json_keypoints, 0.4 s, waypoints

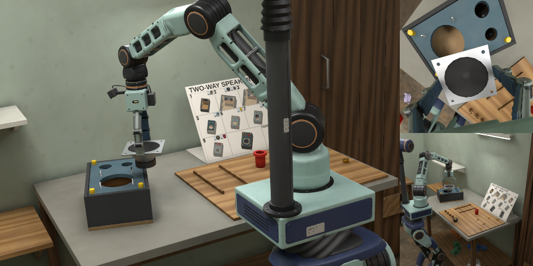R 493 265 204, 0 -1 -100, 88 -48 0, 119. Base. Camera -1165 812 796, 87 -39 -31, -43 -90 -7
{"arm": {"points": [493.9, 265.7, 324.2, 432.1, 297.9, 204.2, 554.6, 231.7, 204.1]}, "base": [0.0, 0.0, 0.000]}

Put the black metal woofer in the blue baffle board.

{"arm": {"points": [501.2, 353.6, 321.1, 441.3, 372.6, 201.0, 561.3, 333.9, 201.3]}, "base": [0.0, -0.1, 0.000]}
